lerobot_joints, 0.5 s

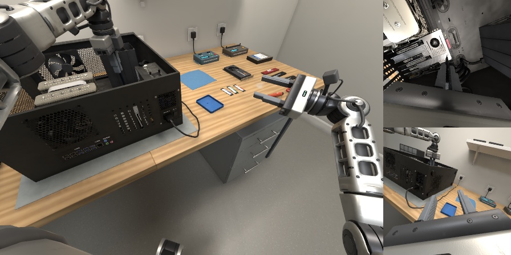R joints 35 15 -7 81 -83 69 -93, 567 -83 166, 32 95 0, 82 -28 51, 50. L joints 99 37 -92 33 -90 94 97, 591 431 155, 6 2 -100, 98 18 6, 8. Torso joints 344. Camera 117 20 408, 68 18 -71, 25 -97 0
{"right_j1.pos": 35.1, "right_j2.pos": 14.9, "right_j3.pos": -6.9, "right_j4.pos": 81.4, "right_j5.pos": -82.6, "right_j6.pos": 68.6, "right_j7.pos": -93.5, "right_grip.pos": 46, "left_j1.pos": 98.8, "left_j2.pos": 37.4, "left_j3.pos": -92.1, "left_j4.pos": 33.4, "left_j5.pos": -89.9, "left_j6.pos": 94.1, "left_j7.pos": 96.5, "left_grip.pos": 7, "t1.pos": 343.6}

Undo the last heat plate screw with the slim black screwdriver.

{"right_j1.pos": 35.2, "right_j2.pos": 14.9, "right_j3.pos": -7.0, "right_j4.pos": 81.3, "right_j5.pos": -82.7, "right_j6.pos": 68.6, "right_j7.pos": -93.5, "right_grip.pos": 46, "left_j1.pos": 98.3, "left_j2.pos": 38.7, "left_j3.pos": -91.7, "left_j4.pos": 36.1, "left_j5.pos": -90.0, "left_j6.pos": 93.9, "left_j7.pos": 141.1, "left_grip.pos": 0, "t1.pos": 343.5}
